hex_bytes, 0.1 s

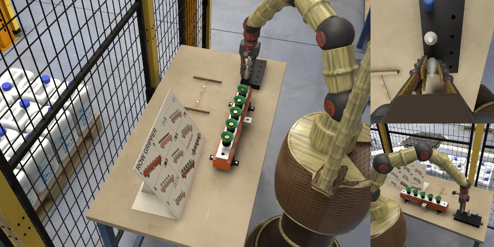R 279 1255 1547, 0 100 0, 95 0 -31, 24. Base. Camera 2136, -2 72 69, 100 2 0

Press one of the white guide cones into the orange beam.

800800800800800800E6D800800800
